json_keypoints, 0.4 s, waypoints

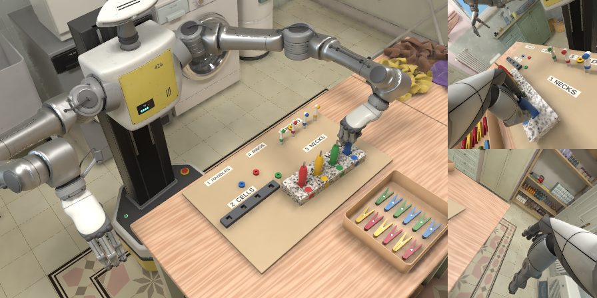R 553 -454 249, 0 0 -100, 98 -17 0, 104, tips 9 -10 133, 25 112 135, 7 113 135, -11 113 131. L 725 324 106, 0 -1 -100, 33 94 -1, 14, tips 15 -29 134, 16 -70 135, 7 -49 67, -11 -47 60. Base. Camera 1128 -572 1076, -51 45 -73, 70 71 -6
{"right": {"points": [553.2, -454.2, 369.1, 492.1, -443.1, 249.3, 613.9, -464.5, 249.0], "thumb": [8.8, -10.0, 133.1], "index": [24.9, 112.3, 134.9], "middle": [6.5, 112.7, 135.3], "ring": [-11.4, 113.1, 131.3]}, "left": {"points": [725.7, 324.8, 226.3, 730.8, 339.9, 106.2, 719.6, 307.6, 106.5], "thumb": [15.0, -29.0, 134.0], "index": [16.2, -69.8, 135.4], "middle": [7.2, -49.0, 67.3], "ring": [-10.7, -46.9, 60.1]}, "base": [0.0, 0.0, 0.000]}

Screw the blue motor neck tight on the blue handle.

{"right": {"points": [553.4, -453.8, 369.3, 492.2, -442.5, 249.5, 614.1, -464.0, 249.1]}, "left": {"points": [725.6, 324.0, 227.3, 721.0, 343.4, 107.3, 730.0, 304.9, 107.2], "thumb": [14.0, -24.9, 133.8], "index": [16.2, -74.5, 135.7], "middle": [7.1, -49.0, 67.3], "ring": [-10.7, -46.3, 60.2]}}
